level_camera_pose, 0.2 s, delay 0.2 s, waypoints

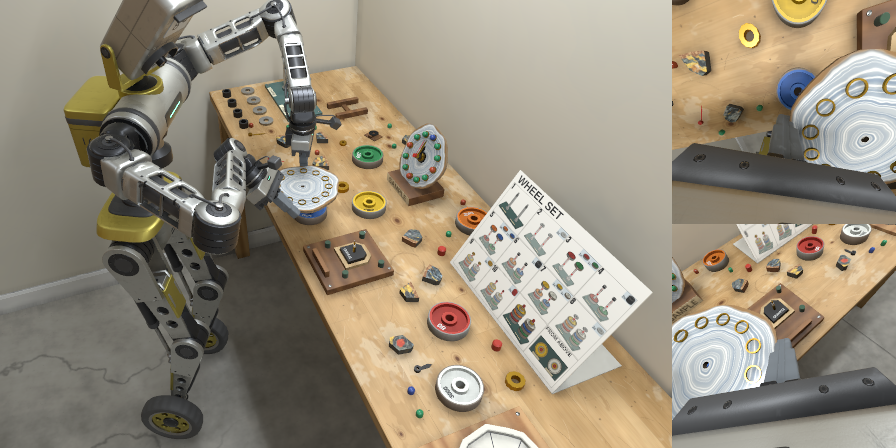R -84 929 1085, 70 70 -16, -17 -5 -98, 0. L -68 935 1287, 0 100 5, -9 5 -99, 0. Base. Camera 1088, 1 66 75, 100 -2 0
R479732521570570484483495402000 L483734572500600505491505401000 B500500500

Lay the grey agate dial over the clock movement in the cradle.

R479731526571570492490500401001 L482733568500600501489501401000 B502500500
